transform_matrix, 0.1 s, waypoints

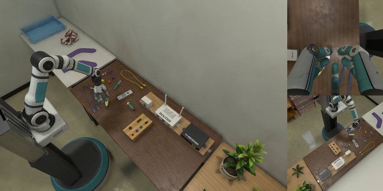R 499 -24 886, -17 -34 -92, -56 80 -20, 31, tips 0 -23 147, 22 -7 147, 14 19 147, -14 19 147, -22 -7 147. Base. Camera 195 -902 2049, 39 46 -80, 72 -70 -5
matrix: -0.810 -0.561 -0.172 0.499 -0.485 0.804 -0.344 -0.024 0.331 -0.195 -0.923 0.886; gripper: 0.031; thumb: 0.000 -0.023 0.147; index: 0.022 -0.007 0.147; middle: 0.014 0.019 0.147; ring: -0.014 0.019 0.147; little: -0.022 -0.007 0.147
base: 0.000 0.000 0.000

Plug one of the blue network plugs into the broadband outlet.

matrix: -0.881 -0.431 -0.196 0.491 -0.343 0.866 -0.365 -0.003 0.327 -0.254 -0.910 0.886; gripper: 0.030
